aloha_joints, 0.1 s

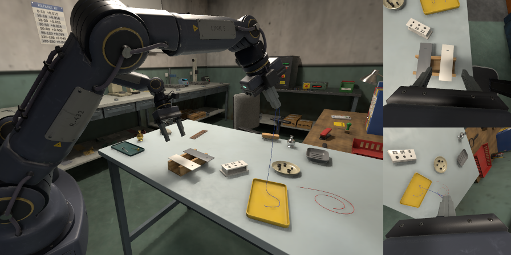R joints 14 31 16 54 -42 61 -64, 665 -405 314, 54 -22 -81, 73 -36 58, 0. L joints -5 49 27 76 -14 54 -56, 544 -56 147, 3 -50 -87, -100 -7 1, 74. Torso joints 513. Base. Camera 119 -660 425, 62 72 -31, 76 -65 -2
[-0.090, 0.850, 0.470, 1.327, -0.248, 0.936, -0.971, 0.67, 0.243, 0.548, 0.285, 0.947, -0.730, 1.070, -1.121, 0.00, 0.513, 0.000, 0.000, 0.000]

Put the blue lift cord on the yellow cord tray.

[-0.089, 0.850, 0.470, 1.327, -0.248, 0.936, -0.972, 0.67, 0.283, 0.497, 0.270, 1.083, -0.685, 1.035, -1.008, 0.00, 0.513, 0.000, 0.000, 0.000]
